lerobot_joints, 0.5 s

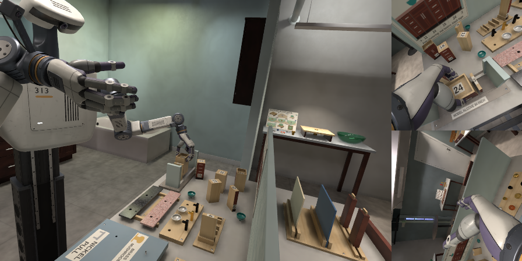R joints 53 18 -27 137 27 -89 146, 499 -17 566, 44 89 12, 83 -35 -43, 96, tips 15 -12 123, 21 106 124, 4 106 125, -13 107 122, -28 104 102. L joints -39 29 69 106 70 -86 -21, 195 600 139, -10 -21 -97, -95 -25 16, 50, tips 15 -14 124, 23 -79 125, 6 -79 126, -10 -43 56, -22 -42 51. Torso joints 803. Base. Camera 878 -285 579, -55 80 -24, 80 59 11
{"right_j1.pos": 53.2, "right_j2.pos": 17.6, "right_j3.pos": -27.4, "right_j4.pos": 137.4, "right_j5.pos": 27.3, "right_j6.pos": -89.1, "right_j7.pos": 145.6, "right_grip.pos": 100, "right_thumb_x.pos": 14.9, "right_thumb_y.pos": -12.0, "right_thumb_z.pos": 123.1, "right_index_x.pos": 21.1, "right_index_y.pos": 105.7, "right_index_z.pos": 124.2, "right_middle_x.pos": 3.9, "right_middle_y.pos": 106.3, "right_middle_z.pos": 125.3, "right_ring_x.pos": -12.6, "right_ring_y.pos": 106.7, "right_ring_z.pos": 121.6, "right_little_x.pos": -28.1, "right_little_y.pos": 104.4, "right_little_z.pos": 102.2, "left_j1.pos": -39.1, "left_j2.pos": 29.4, "left_j3.pos": 68.7, "left_j4.pos": 105.9, "left_j5.pos": 70.0, "left_j6.pos": -86.2, "left_j7.pos": -21.3, "left_grip.pos": 52, "left_thumb_x.pos": 15.2, "left_thumb_y.pos": -13.9, "left_thumb_z.pos": 124.4, "left_index_x.pos": 23.3, "left_index_y.pos": -79.2, "left_index_z.pos": 125.4, "left_middle_x.pos": 6.0, "left_middle_y.pos": -79.0, "left_middle_z.pos": 125.5, "left_ring_x.pos": -10.2, "left_ring_y.pos": -43.0, "left_ring_z.pos": 55.6, "left_little_x.pos": -22.0, "left_little_y.pos": -41.9, "left_little_z.pos": 50.6, "t1.pos": 803.2, "forward.pos": 0.0, "left.pos": 0.0, "turn_left.pos": 0.0}

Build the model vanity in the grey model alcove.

{"right_j1.pos": 53.2, "right_j2.pos": 17.6, "right_j3.pos": -27.3, "right_j4.pos": 137.4, "right_j5.pos": 27.4, "right_j6.pos": -89.1, "right_j7.pos": 145.6, "right_grip.pos": 100, "right_thumb_x.pos": 14.9, "right_thumb_y.pos": -12.0, "right_thumb_z.pos": 123.1, "right_index_x.pos": 21.1, "right_index_y.pos": 105.6, "right_index_z.pos": 124.3, "right_middle_x.pos": 3.9, "right_middle_y.pos": 106.3, "right_middle_z.pos": 125.3, "right_ring_x.pos": -12.6, "right_ring_y.pos": 106.7, "right_ring_z.pos": 121.6, "right_little_x.pos": -28.1, "right_little_y.pos": 104.3, "right_little_z.pos": 102.2, "left_j1.pos": -38.4, "left_j2.pos": 27.1, "left_j3.pos": 66.1, "left_j4.pos": 106.1, "left_j5.pos": 67.9, "left_j6.pos": -83.3, "left_j7.pos": -22.5, "left_grip.pos": 36, "left_thumb_x.pos": 16.2, "left_thumb_y.pos": -42.9, "left_thumb_z.pos": 117.4, "left_index_x.pos": 23.3, "left_index_y.pos": -65.2, "left_index_z.pos": 123.4, "left_middle_x.pos": 5.7, "left_middle_y.pos": -63.0, "left_middle_z.pos": 121.4, "left_ring_x.pos": -10.7, "left_ring_y.pos": -42.6, "left_ring_z.pos": 56.0, "left_little_x.pos": -21.5, "left_little_y.pos": -41.5, "left_little_z.pos": 51.0, "t1.pos": 803.3, "forward.pos": 0.0, "left.pos": -0.1, "turn_left.pos": 0.0}
